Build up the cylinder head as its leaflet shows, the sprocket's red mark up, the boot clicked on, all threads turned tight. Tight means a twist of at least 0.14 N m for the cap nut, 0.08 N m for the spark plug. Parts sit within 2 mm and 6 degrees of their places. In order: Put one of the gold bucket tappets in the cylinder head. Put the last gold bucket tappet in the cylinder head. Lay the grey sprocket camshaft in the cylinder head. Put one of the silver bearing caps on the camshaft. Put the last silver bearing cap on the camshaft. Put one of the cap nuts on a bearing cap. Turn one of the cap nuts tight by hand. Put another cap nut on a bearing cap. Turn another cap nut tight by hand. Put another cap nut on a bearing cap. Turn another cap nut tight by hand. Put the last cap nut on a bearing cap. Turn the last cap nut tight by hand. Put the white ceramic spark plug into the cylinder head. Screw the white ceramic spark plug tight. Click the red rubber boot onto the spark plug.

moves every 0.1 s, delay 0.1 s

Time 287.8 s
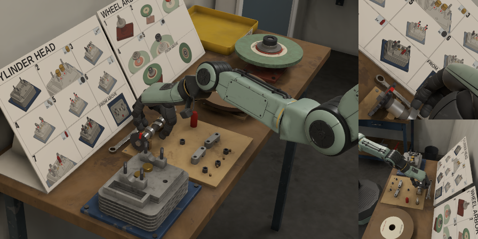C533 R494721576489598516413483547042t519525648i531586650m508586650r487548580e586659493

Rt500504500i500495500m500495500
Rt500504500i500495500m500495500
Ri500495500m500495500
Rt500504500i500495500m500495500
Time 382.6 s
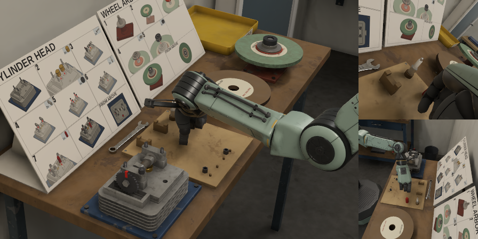C533 R516724573501600507514493599011t522535629i524577630m508552590r487548579e582661484

R497516500
R498516500
R500512500
R500506500
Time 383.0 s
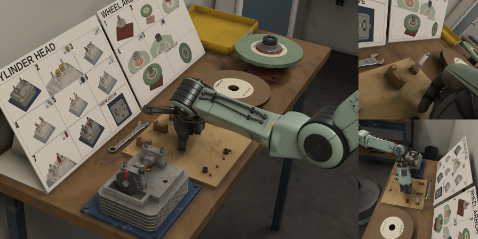C533 R515729573501600507514493599011t522535629i524577630m508552590r487548579e581660485

hold
hold
Rt500503500i500497500
R500501500t500505500i500496500
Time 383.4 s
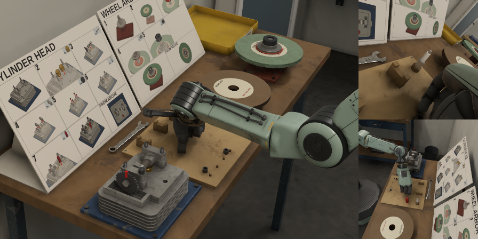C533 R515731573501600507514493599010t522535628i524577630m508552590r487548579e580660485

Ri500496500
Ri500495500
Ri500495500
Rt500501500i501495500
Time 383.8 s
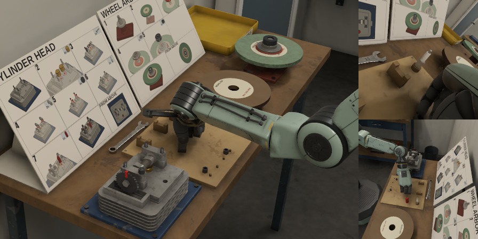C533 R515731573501600507514493599003t522540628i524572630m508552590r487548579e580660485

Rt500497500i500499500
R500501500t500500499i500499499m500500498r500500499
Rt500501499i500498498m500499496r500500496
R500501500
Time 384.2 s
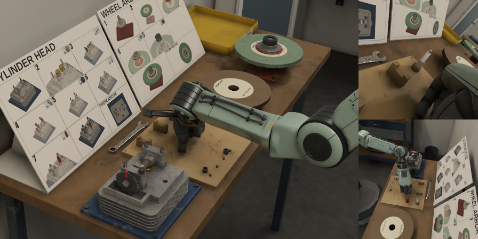C533 R515731573501600507514493599003t522539628i524570630m508552589r487548579e580660485

R500502500t501503500i501497499m500500496r500500496
Rm500500496r500500497
Rm500500496r500500497
R500502501m500500496r500501497
